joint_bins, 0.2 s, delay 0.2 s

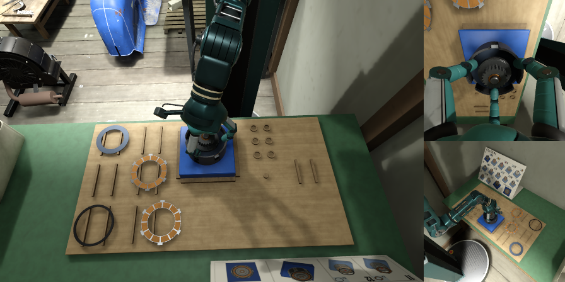R joints -5 -11 116 -13 -68 -160, 378 3 929, -1 0 -100, -97 24 1, 76, tips 0 -44 152, 42 24 153, -41 24 152. Torso joints 831. Base. Camera 645 93 1450, -45 -12 -89, -24 97 -1

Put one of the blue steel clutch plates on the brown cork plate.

128 128 127 128 128 128 160 128 115 129 142 136 130 114 136 129 128 128 128 128
